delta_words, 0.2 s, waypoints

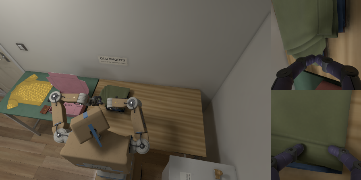R -222 1275 765, 5 87 50, 100 0 -10, 44, tips 0 -31 146, 0 30 146. L -391 1198 780, 19 81 56, -25 59 -77, 0, tips 0 6 145, 0 -7 147. Base. Camera 2144, -4 80 60, 100 5 0

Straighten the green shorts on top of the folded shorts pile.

R right 4 down 1 near 1 tipaway 0 open 19t500492500i500513501 L right 0t500499499i500505498 B500500500
